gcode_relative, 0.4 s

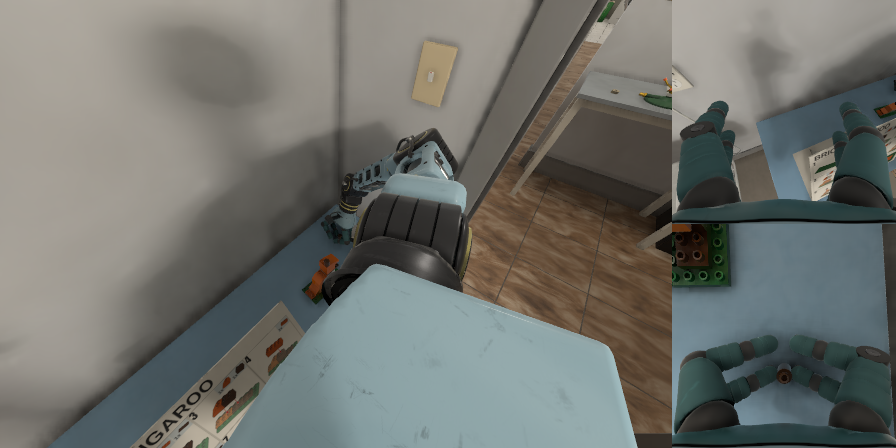R 288 -545 8, 16 38 -91, 92 -38 0, 9, tips 19 -13 109, 19 13 109, -19 14 110, -19 -14 111. L 423 237 438, 63 -52 -58, -63 -78 1, 112, tips 19 66 131, 19 -66 131, -19 -66 131, -19 66 131. Base. Head -67 50. Camera 82 -72 712, 25 -59 -76, -92 -39 0

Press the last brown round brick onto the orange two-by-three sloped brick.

T1 G91 G1 X-8.2 Y25.6 Z47.9 A0.2 B-0.2 C14.6 S9.5
T1 M100 (middle) 0.0 -1.9 -0.5
T1 M100 (ring) 0.0 0.4 -1.1
T2 G91 G1 X-0.3 Y-0.2 Z0.2
